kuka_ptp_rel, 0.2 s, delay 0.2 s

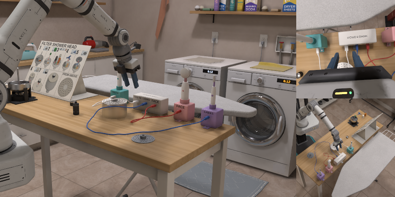R joints -14 34 91 -1 34 2, 701 163 127, 36 8 -93, 22 -97 0, 43. Torso joints 489. Base. Camera -149 -1018 434, 61 76 -25, 78 -62 2

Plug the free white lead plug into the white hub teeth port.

PTP_REL {A1 0.22, A2 -1.51, A3 -2.61, A4 0.78, A5 4.30, A6 -0.63}
GRIP(58.6)
